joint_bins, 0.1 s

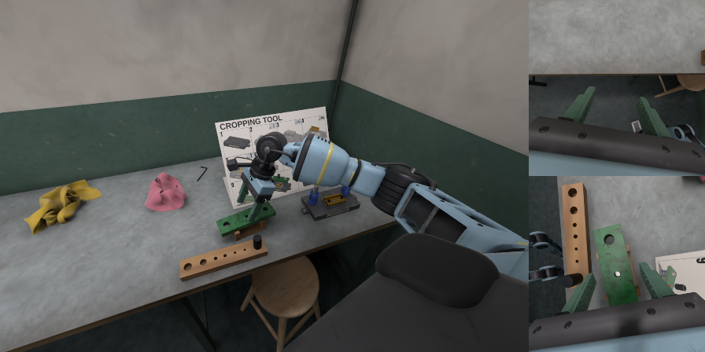R joints 84 44 -58 88 -94 82 -48, 556 -216 87, 3 41 -91, 100 -9 -1, 72. L joints 60 74 -35 127 -109 73 20, 462 330 146, 42 -20 -89, -44 -90 0, 68. Torso joints 426. Base. Head -32 39. Camera 176 -45 546, 66 -41 -63, -53 -85 0

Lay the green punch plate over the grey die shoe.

128 128 128 128 128 128 128 166 128 128 128 128 128 128 128 157 128 128 128 128 128 128
